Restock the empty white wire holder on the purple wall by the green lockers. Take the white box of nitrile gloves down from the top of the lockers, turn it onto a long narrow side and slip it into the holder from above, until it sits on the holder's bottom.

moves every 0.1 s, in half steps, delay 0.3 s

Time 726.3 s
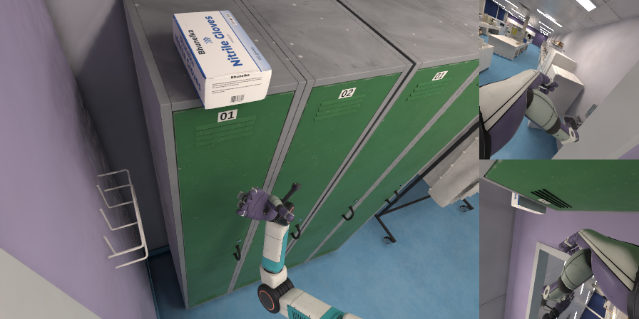C551 R531629326513424436409466522087t515496622i521598621m504599623r488599620l472598600e558746310 L475599198442533575581514557093t515510622i521397619m504395623r487394619l472398598e513648122

R517460510469450506500e492490503
R514462514469450504500
R512462514469448504500
R510464513469448504500
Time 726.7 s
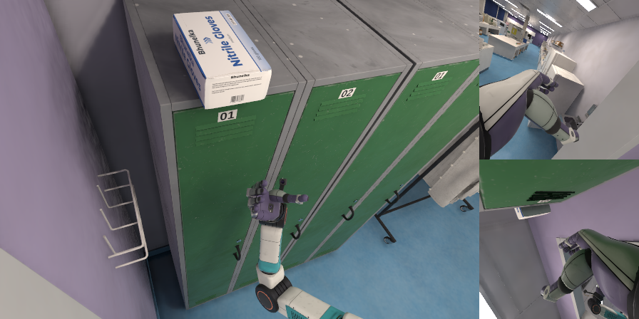C551 R536620329537413467408462495087t515496622i521598621m504599623r488599620l472598600e556744310 L475599198442533575581514557093t515510622i521397619m504395623r487394619l472398598e513648122

R510466513469448504500
R508468515471448504500
R506468515471448502500
R502468514472448500500
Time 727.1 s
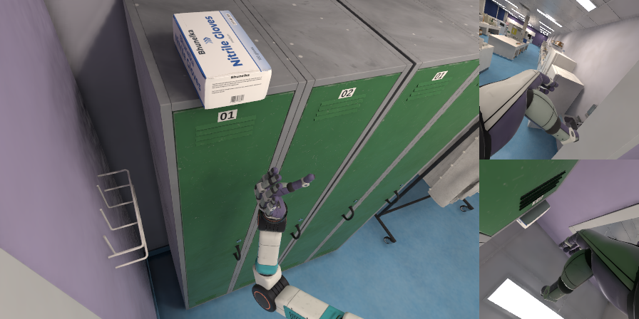C551 R539611334546411505416455469087t515496622i521598621m504599623r488599620l472598600e553740310 L475599198442533575581514557093t515510622i521397619m504395623r487394619l472398598e513648122

R500468514469448502500
R500470514469448502500
R496474514470448500500
R497474512470448500500
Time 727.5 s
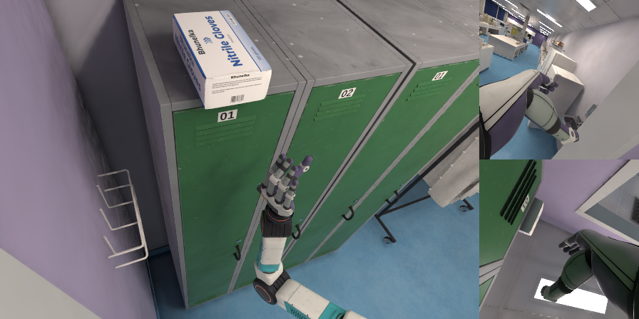C551 R539604339538418542434444450087t515496622i521598621m504599623r488599620l472598600e553736315 L475599198442533575581514557093t515510622i521397619m504395623r487394619l472398598e513648122

R495474511470448500500
R493474509468448500500
R491476509466450498500
R491478509466450498500
